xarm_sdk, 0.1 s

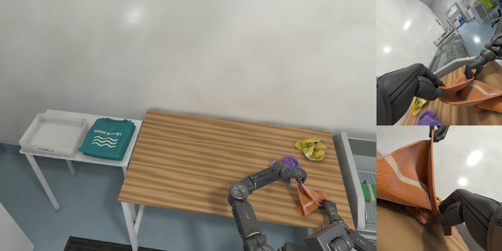R 597 -181 33, 68 20 -71, 68 20 71, 3, tips 11 28 106, 18 44 106, 2 44 106, -11 39 103, -24 40 92. L 607 -18 200, 14 -32 -94, -39 86 -34, 0, tips 13 -33 105, 19 -43 106, 4 -43 106, -11 -38 102, -24 -40 92. Base. Camera -491 456 1651, 69 11 -72, 20 -98 3
right.set_servo_cartesian([597.0, -181.1, 33.2, 135.1, 0.0, 106.8])
right.set_gripper_position(27)
right.move_thumb(11.3, 28.5, 105.7)
right.move_index(17.8, 43.6, 106.0)
right.move_middle(1.9, 43.5, 106.2)
right.move_ring(-11.2, 39.2, 102.9)
right.move_little(-23.6, 40.0, 92.2)
left.set_servo_cartesian([606.6, -17.5, 200.4, -159.9, -0.4, -155.8])
left.set_gripper_position(0)
left.move_thumb(13.0, -33.0, 105.0)
left.move_index(18.6, -43.0, 105.8)
left.move_middle(3.9, -42.7, 105.7)
left.move_ring(-10.5, -38.1, 101.7)
left.move_little(-23.5, -40.4, 91.7)
base.move(0.0, 0.0, 0.0)

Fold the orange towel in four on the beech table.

right.set_servo_cartesian([596.0, -179.1, 43.1, 136.4, -0.7, 106.8])
right.set_gripper_position(0)
right.move_thumb(16.7, 65.7, 86.0)
right.move_index(15.4, 22.1, 95.0)
right.move_middle(4.4, 31.6, 100.1)
right.move_ring(-10.9, 38.1, 102.4)
right.move_little(-23.5, 40.0, 92.2)
left.set_servo_cartesian([604.5, -9.6, 203.6, -159.7, -1.9, -153.3])
left.move_thumb(16.9, -67.0, 85.4)
left.move_index(14.9, -22.2, 95.8)
left.move_middle(4.2, -32.7, 100.0)
left.move_ring(-10.5, -38.9, 101.7)
left.move_little(-23.4, -41.1, 91.7)
